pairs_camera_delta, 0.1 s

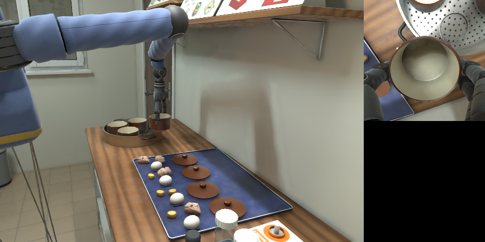R -125 -16 1542, -2 96 28, 12 -28 95, 117, tips 0 -70 177, 15 69 178, -15 70 178. Base. Camera 599, 2 -96 -29

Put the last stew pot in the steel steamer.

position x=-33 y=-14 z=+43 rotation rx=+0.3 ry=-0.1 rz=+0.0 grip=-15 thumb thumb_x=+0 thumb_y=+21 thumb_z=+1 index index_x=+0 index_y=-18 index_z=+1 middle middle_x=+0 middle_y=-18 middle_z=+1 | base forward=+0 left=+0 turn_left=+0.0
